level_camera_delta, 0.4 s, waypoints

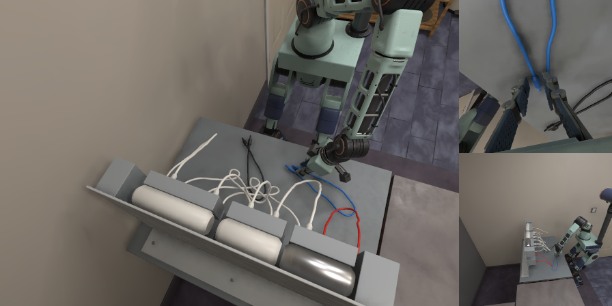R 139 920 417, -32 92 22, -57 0 -82, 26. Base. Camera 948, -12 87 47, 99 14 0

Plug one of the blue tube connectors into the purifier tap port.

R500500500500499500474
